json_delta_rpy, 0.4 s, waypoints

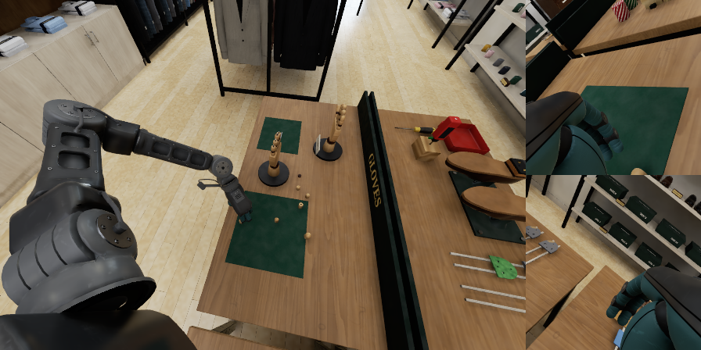R 422 -458 1123, 0 1 -100, 76 -65 0, 56, tips 15 11 124, 24 82 125, 6 82 125, -10 41 66. L 309 342 811, 0 0 -100, -5 100 0, 27, tips 15 -26 125, 23 -68 125, 6 -68 126, -10 -40 66. Base. Head 53 56. Camera 203 57 1521, 34 45 -83, 80 -60 0

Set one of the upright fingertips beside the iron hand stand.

{"right": {"position": {"x": 0.0, "y": -0.1, "z": 0.1}, "thumb": {"thumb_x": -0.1, "thumb_y": 0.1, "thumb_z": 0.0}, "ring": {"ring_x": 0.0, "ring_y": 0.0, "ring_z": 0.1}}, "left": {"position": {"x": -4.1, "y": -0.5, "z": -46.3}, "rotation": {"roll": 0.0, "pitch": 0.0, "yaw": -0.5}, "grip": 0.17, "thumb": {"thumb_x": 0.0, "thumb_y": -6.0, "thumb_z": 0.0}, "index": {"index_x": 0.0, "index_y": 5.0, "index_z": 0.0}, "middle": {"middle_x": 0.0, "middle_y": 6.0, "middle_z": 0.0}, "ring": {"ring_x": 0.0, "ring_y": 0.0, "ring_z": 0.1}}}
